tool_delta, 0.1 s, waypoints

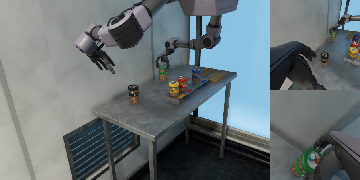R 178 572 1760, 1 100 0, -75 1 66, 78, tips 15 0 124, 25 93 126, 5 93 125, -11 40 66, -27 37 59. L -142 366 1154, 49 87 10, 16 2 -99, 86, tips 15 4 124, 25 -97 126, 5 -97 126, -15 -98 122, -38 -95 107. Base. Camera 687, -3 39 92, 100 7 0

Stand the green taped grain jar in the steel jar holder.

R501502499499500446499t500500500i500501500m500500500r500500499l500500500 L500500500500501499501t500500500i500499500m500500500r500499500l501500500 B500501500
